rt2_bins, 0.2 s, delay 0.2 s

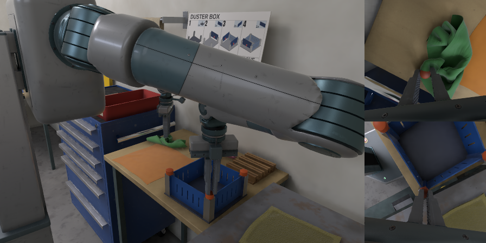R 356 -279 962, 0 -1 -100, 87 -50 0, 9. L 562 305 875, 1 0 -100, -70 -71 0, 25. Base. Camera -95 -774 1428, 54 77 -36, 82 -57 1

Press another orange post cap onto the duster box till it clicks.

0 128 128 128 128 128 128 199 128 128 128 128 128 128 225 128 128 128
